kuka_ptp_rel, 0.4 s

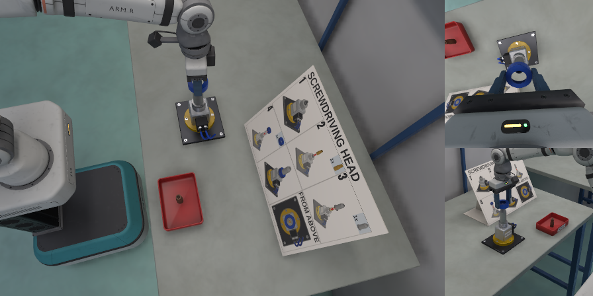R joints -3 22 89 -1 69 -167, 603 24 207, 0 -1 -100, 18 98 -1, 53. Torso joints 401. Camera 525 -422 806, 14 38 -92, 96 -26 4

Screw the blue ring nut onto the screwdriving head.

PTP_REL {A1 -0.09, A2 0.76, A3 1.90, A4 -0.01, A5 -2.63, A6 0.12}
GRIP(40.3)
